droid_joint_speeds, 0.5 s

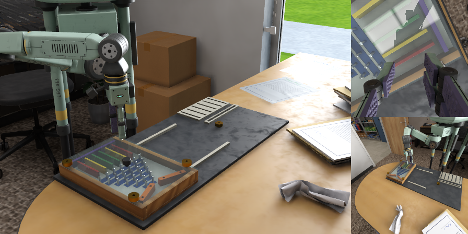R joints 57 111 -76 123 -65 89 152, 598 61 117, 0 1 -100, -99 -12 0, 38. Torso joints 531. Base. Camera 1732 -3 668, -89 18 -42, 21 98 -1

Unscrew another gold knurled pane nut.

[0.39, 0.03, -0.18, -0.35, -0.05, -0.02, 0.30, 0.68, 0.000, 0.000, 0.000, 0.000]
